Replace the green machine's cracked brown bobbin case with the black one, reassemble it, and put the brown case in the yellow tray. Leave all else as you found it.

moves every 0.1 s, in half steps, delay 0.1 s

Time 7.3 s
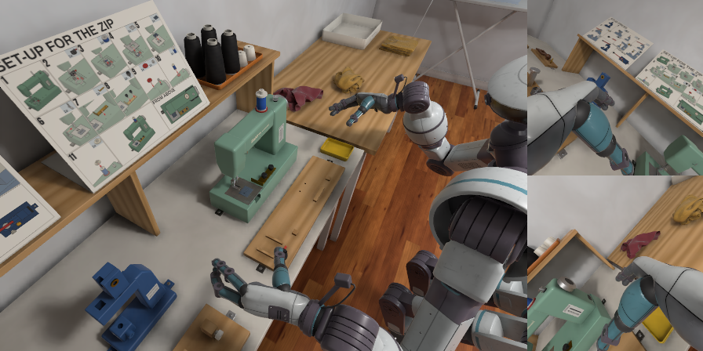C545 R572662487415542468477525594119t521486652i530630654m506630655e698722493 L492654334467532589595509532119t521513652i530370654m506370654e595738290

hold
Ri499500500m500498500
Ri497500500m500476498
Ri494500500m501446482
Ri493500499m502435454
Rm502454449
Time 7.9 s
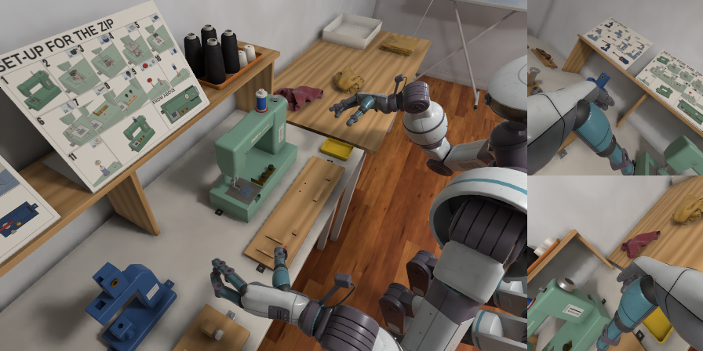C545 R572662487415542468477525594094t521486652i524628654m507573633e698722493 L492654334467532589595509532119t521513652i530370654m506370654e595738290

Rm502481465
hold
Rm500499493
Ri499499500m500500495
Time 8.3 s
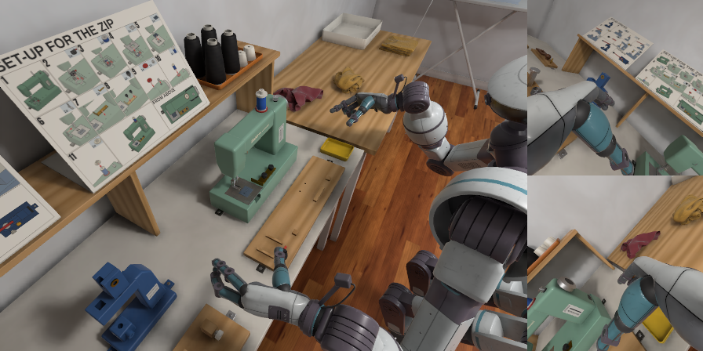C545 R572662487415542468477525594083t521486652i522626654m508554597e698722493 L492654334467532589595509531119t521513652i530370654m506370654e595738290

Rt500503501i500496501m500500496
R500498500t500507501i500494500
R500496500t500510501i500493499
Rt500510501i500493499
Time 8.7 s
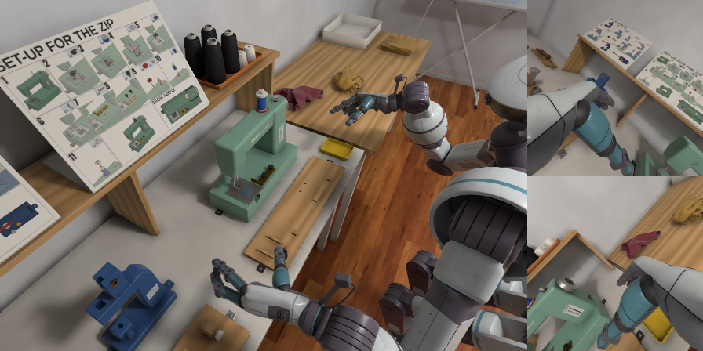C545 R572661487415542468477525594071t522494653i522616655m508554593e698722493 L492654334467532589595509532119t521513652i530370654m506370654e595738290

Rt500510500i500492499
Rt500510500i500491500
Rt500510499i500490495
Rt500509499i501490490
